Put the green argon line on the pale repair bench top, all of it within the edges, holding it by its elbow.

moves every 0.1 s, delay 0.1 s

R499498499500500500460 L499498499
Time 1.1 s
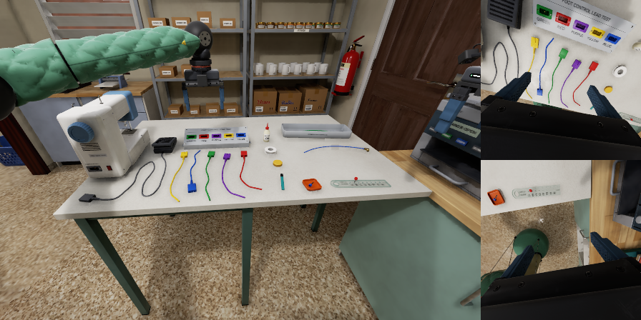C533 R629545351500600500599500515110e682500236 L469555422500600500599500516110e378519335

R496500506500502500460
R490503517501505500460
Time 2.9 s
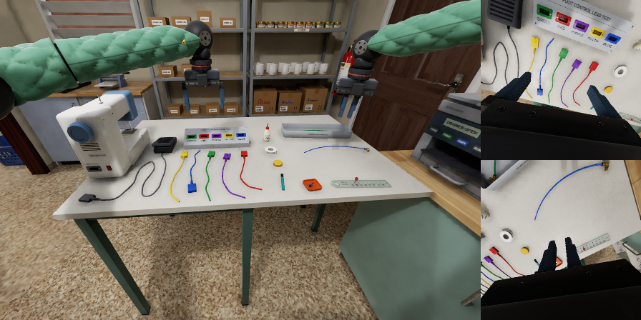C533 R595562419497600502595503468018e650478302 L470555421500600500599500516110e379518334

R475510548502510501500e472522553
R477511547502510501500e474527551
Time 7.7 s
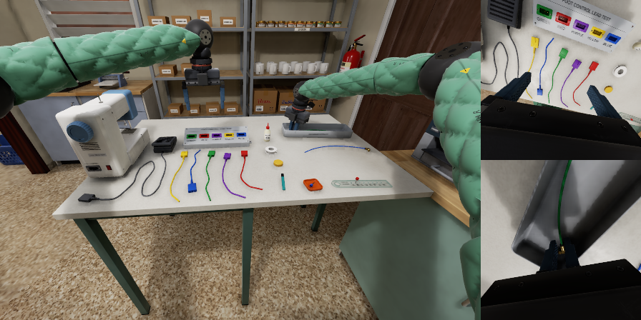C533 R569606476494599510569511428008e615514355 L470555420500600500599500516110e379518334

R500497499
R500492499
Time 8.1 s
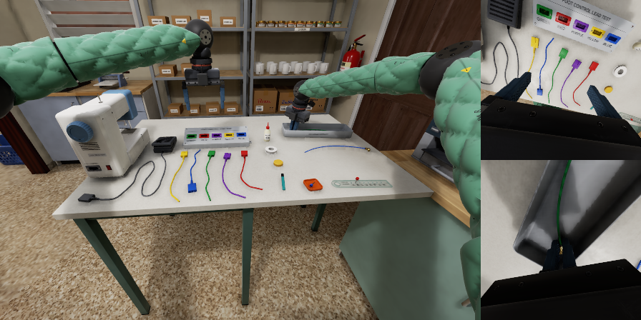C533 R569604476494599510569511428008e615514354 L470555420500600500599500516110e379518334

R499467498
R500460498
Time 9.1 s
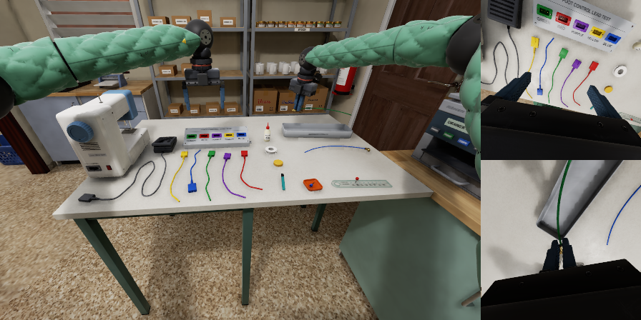C533 R569573473494599510569511428008e616500348 L470555421500600500599500516110e379518334

L499499499
hold
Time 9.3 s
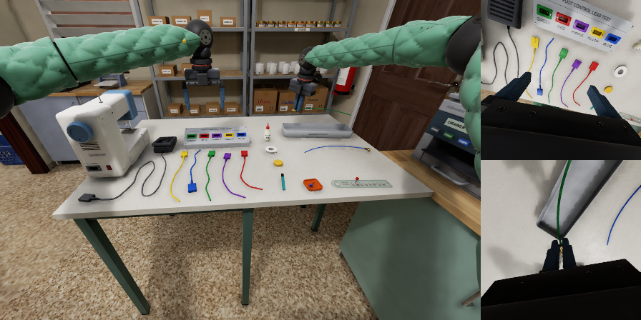C533 R569574473494599510569511428008e616500348 L470555421500600500599500516110e379518334

R500497498
R500497497
R499498489
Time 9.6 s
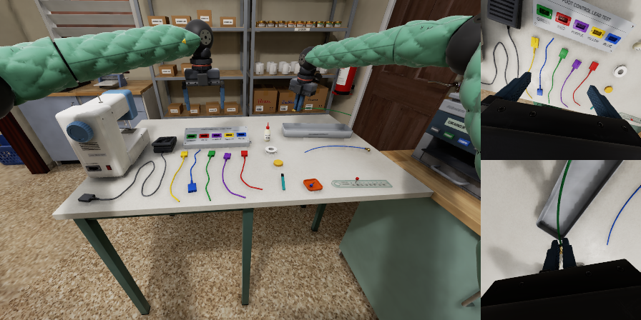C533 R569574473494599510569511428008e616500348 L470555421500600500599500516110e379518334

R499498478
R501497465
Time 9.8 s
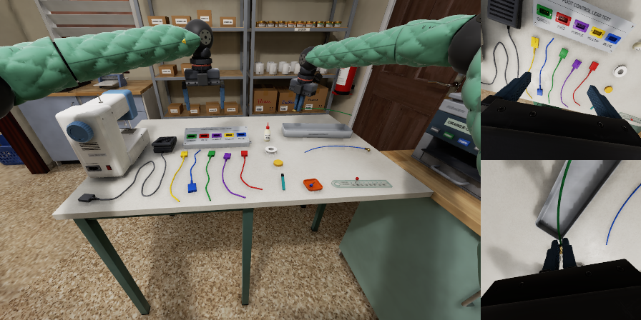C533 R569574471494599510569511428008e618499347 L470555420500600500599500516110e379518334

R502497455
R501497451
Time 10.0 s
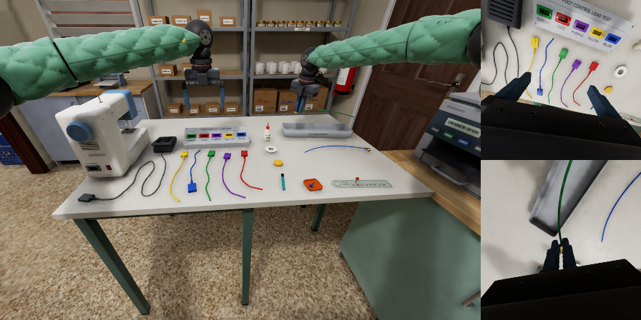C533 R569574464495599510569511428008e623497342 L470555420500600500599500516110e379518333

R500498450
R500499449
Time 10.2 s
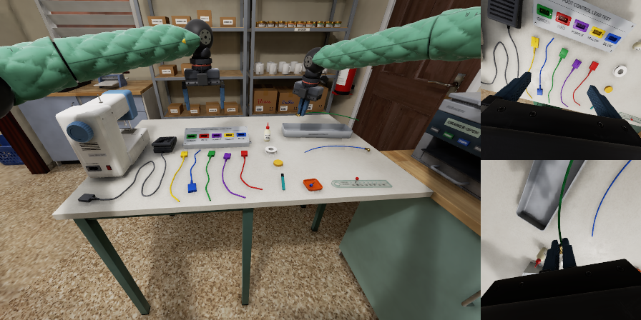C533 R569574454494599511569512428008e630493336 L470555420500600500599500516110e379518334

R500499448
R501502448
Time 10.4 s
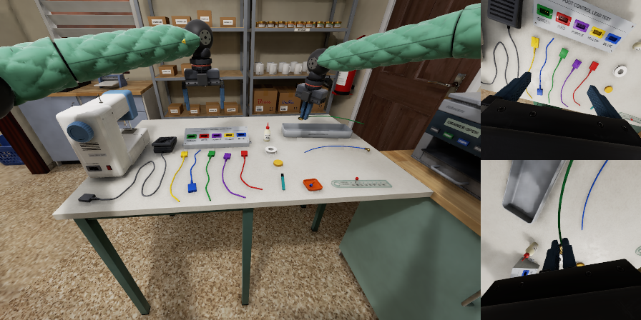C533 R570574443495599511569512428008e636491329 L470555421500600500599500516110e379518334

R501505448
R501514453
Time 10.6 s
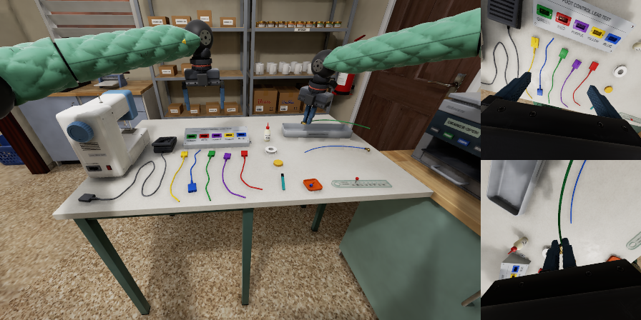C533 R570574431494599511569512428008e643490322 L470555421500600500599500516110e379518334

R500523457
R500534466
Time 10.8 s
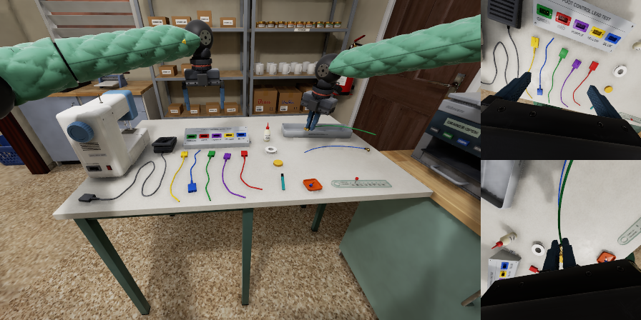C533 R570577421494599511569512428008e648490317 L470555421500600500599500516110e379518334

R500540478
R499541488
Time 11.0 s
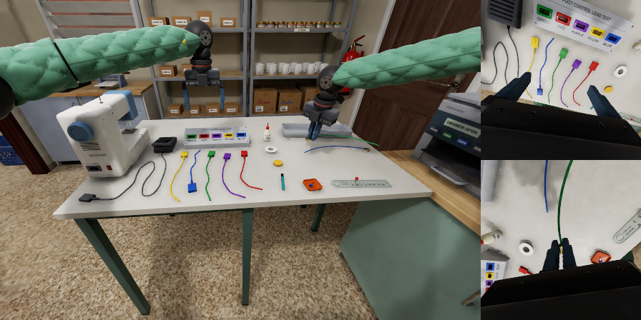C533 R570585414494599511569512428008e651492315 L470555421500600500599500516110e379518335

R499537495
R499529498
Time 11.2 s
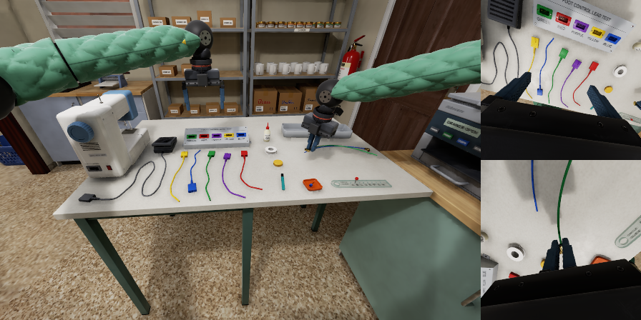C533 R570595411495599510569511428008e652494316 L470555421500600500599500516110e379518335

R500522499
R500515498
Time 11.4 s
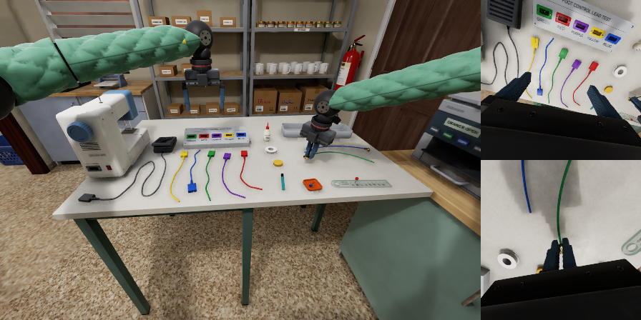C533 R570602411494599510569511428008e651496318 L470555421500600500599500516110e379518334

R499508499
R499503499
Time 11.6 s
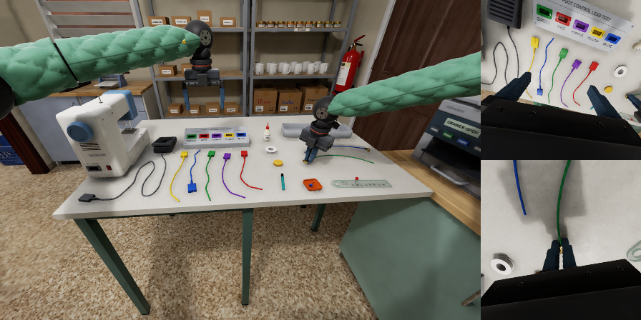C533 R570606411494599510569511428008e651497319 L470555421500600500599500516110e379518334

hold
hold
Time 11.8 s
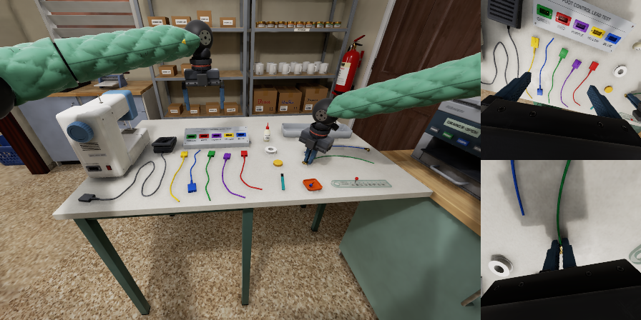C533 R570607411494599510569511428008e651498320 L470555421500600500599500516110e379518334

R500498499500500500524
hold
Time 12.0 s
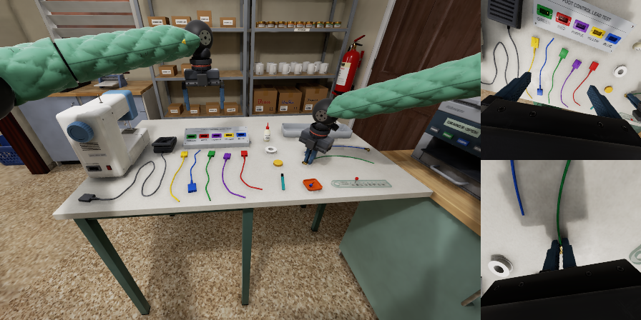C533 R570607411494599510569511428008e651498320 L470555421500600500599500516110e379518334

hold
hold
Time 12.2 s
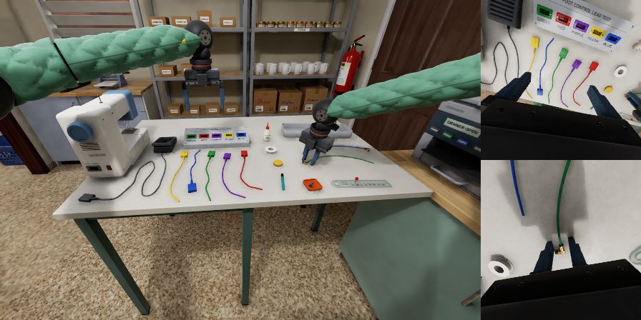C533 R570607411494599510569511428032e651498320 L470555421500600500599500516110e379518334

R499497498
R499489498
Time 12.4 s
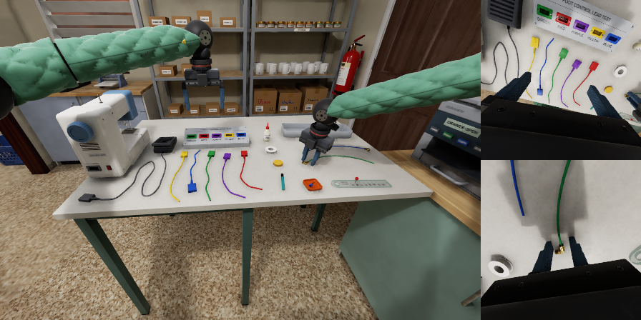C533 R570607411494599510569511428032e651498320 L470555421500600500599500516110e379518334

R499478499
R499465499
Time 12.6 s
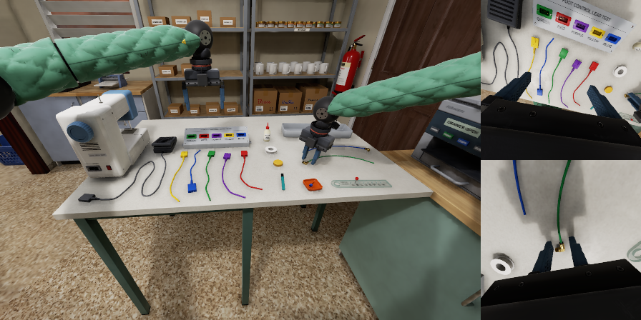C533 R570604411494599510569511428032e651497319 L470555421500600500599500516110e379518334

R499455499
R500455499
